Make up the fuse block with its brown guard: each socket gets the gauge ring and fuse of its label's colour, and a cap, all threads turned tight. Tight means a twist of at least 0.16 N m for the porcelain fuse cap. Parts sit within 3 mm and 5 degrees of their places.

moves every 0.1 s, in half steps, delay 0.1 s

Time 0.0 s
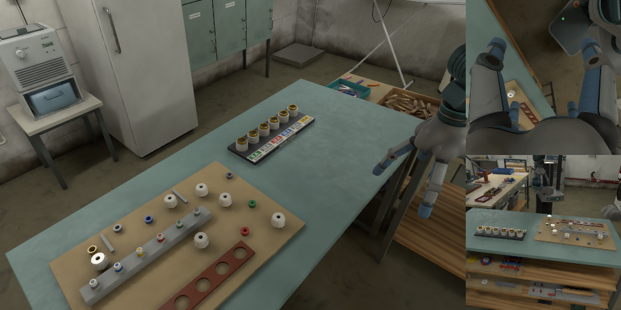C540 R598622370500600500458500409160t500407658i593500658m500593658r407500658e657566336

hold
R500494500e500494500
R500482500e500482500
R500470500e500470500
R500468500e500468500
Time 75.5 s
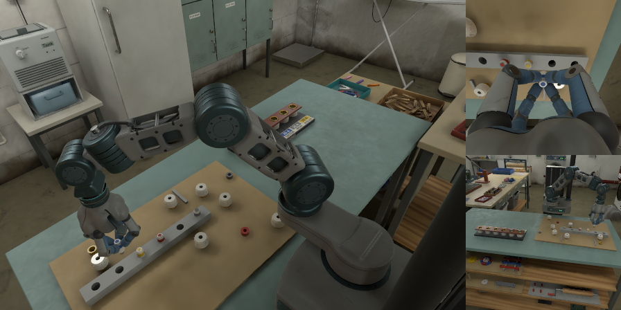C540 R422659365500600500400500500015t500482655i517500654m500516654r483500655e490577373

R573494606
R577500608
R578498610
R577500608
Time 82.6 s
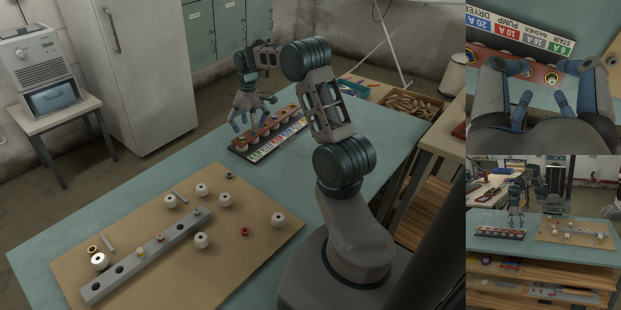C540 R505665488500600501405501468071t500455657i545500657m500545657r455500657e539575429

R415498396498470499500
R415500396498472499500
R413500395498472499500
R413500395500472500500
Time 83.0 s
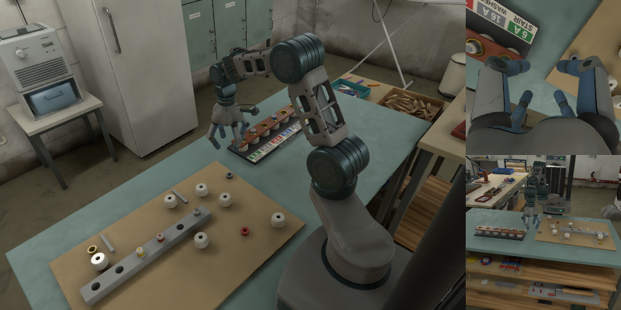C540 R489665469500600501413500451071t500455657i545500657m500545657r455500657e532571418

R413500395500472500500
R413500395497472501500
R415500396497470501500
R415500396500470500500
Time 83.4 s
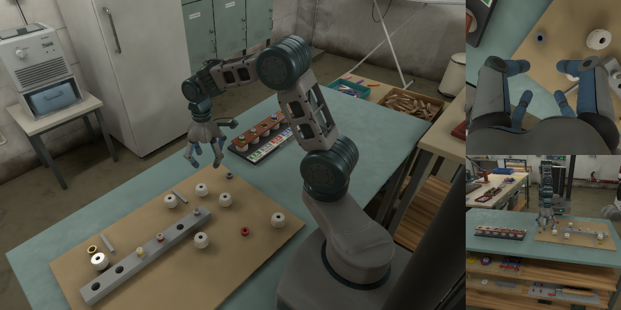C540 R470665447500600501424501435071t500455657i545500657m500545657r455500657e523569409

R413500395500472500500
R413500395500472500500
R414500398500472500500
R415500396499470502500
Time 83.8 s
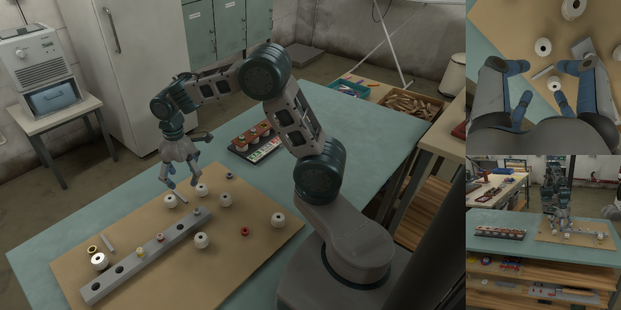C540 R450665423500600500442501419071t500455657i545500657m500545657r455500657e512570400

R413500395497470501500e441524459
R415500396500472500500e438528455
R414500398500472500500
R413500395499472502500
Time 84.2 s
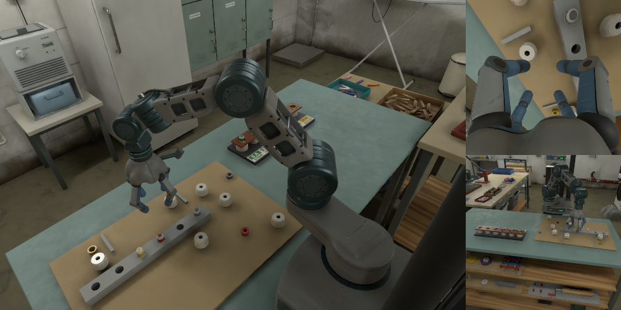C540 R432665401501600500460500408071t500455657i545500657m500545657r455500657e499575391

R414500398499472502500
R418500399499472502500
R423502407499474502500
R433506417500478500500
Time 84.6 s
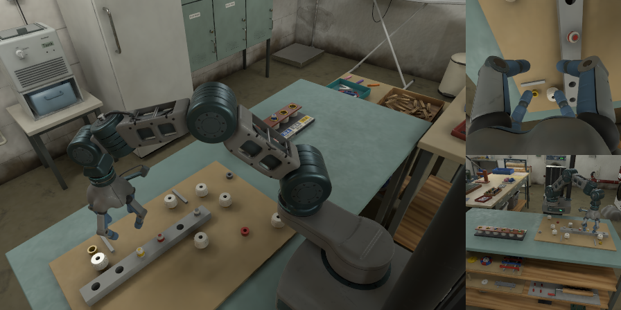C540 R414665380500600500479500402071t500455657i545500657m500545657r455500657e484582379

R444512432500482500500
R459522450501484503500
R475526469501490503500
R490526488
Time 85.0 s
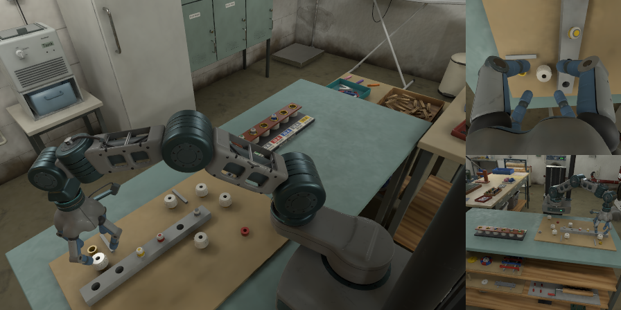C540 R402668365501600500494500400071t500455657i545500657m500545657r455500657e473591369

R497520497
hold
hold
hold
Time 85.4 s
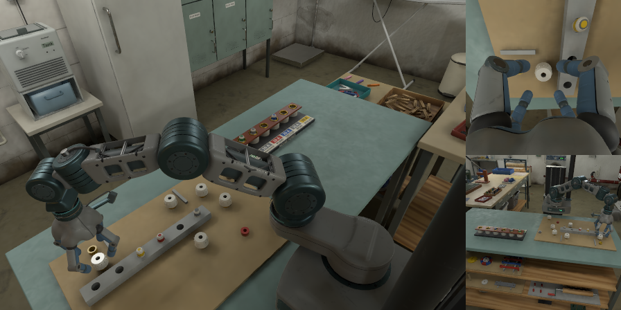C540 R401672364500600500495500400071t500455657i545500657m500545657r455500657e471593368

R501518503t500512500i489500500m500489500r512500500
R503536503
R502542501t500511500i489500500m500489500r511500500
R500532500t500503499i495500499m500495499r505500499
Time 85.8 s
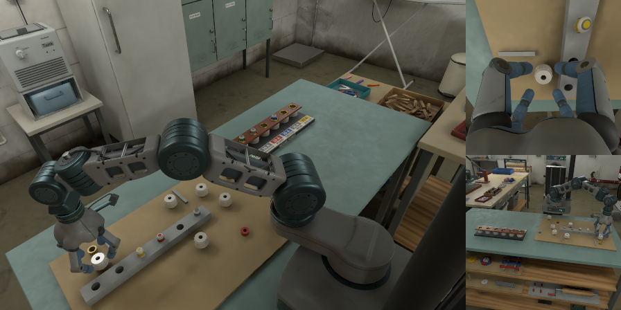C540 R401676364500600500495500400056t500463658i538500657m500538657r462500657e471594368

R500520500t500502500i497500500m500497500r503500500
R502512501t500504499i496500499m500496499r505500499
Rt500501501i499500501m500499501r501500501
Rt500503499i495500499m500495499r505500499
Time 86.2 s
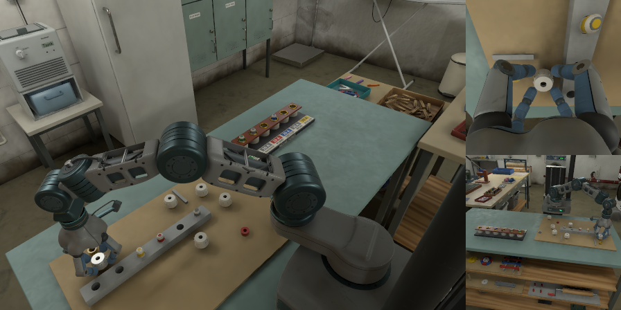C540 R401681364500600500495500400045t500468657i532500657m500532657r468500657e470596368

Rt500499501i501500501m500501501r499500501
R500500500t500499500
hold
Rt500505500i496500500m500495500r505500500
Rt500505500i495500500m500495500
Rt500505500i495500500m500495500r506500500
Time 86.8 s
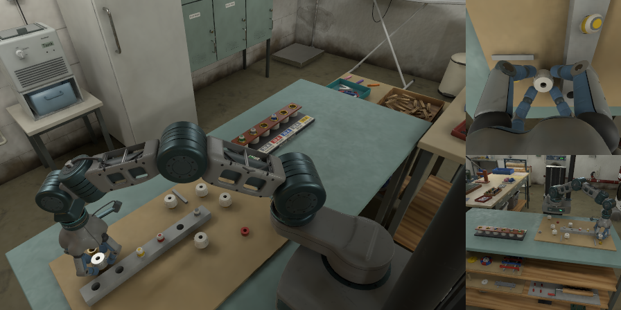C540 R401681364500600500495500400043t500469657i531500658m500531658r470500658e470596368

Rt500505500i495500500m500495500r502500500
Rt500501500i495500500m500499500r500500499
R500500500t500503499i496500498m500495498r506500498
Rt500506497i491500496m500489495r512500495
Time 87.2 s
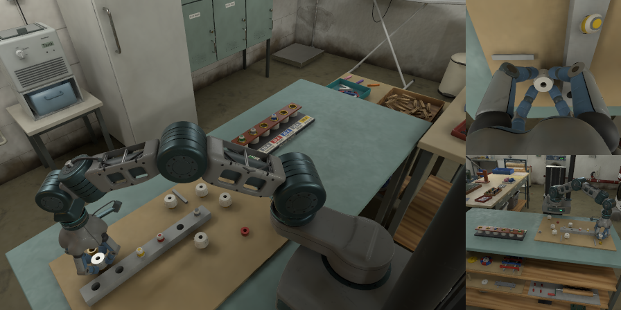C540 R401681364500600500495500400034t500474658i526500658m500527658r473500658e470596368

Rt500507497i490500495m500488495r514500495
R500490500t500507497r512500495
R500472500
R500446500
R502420501
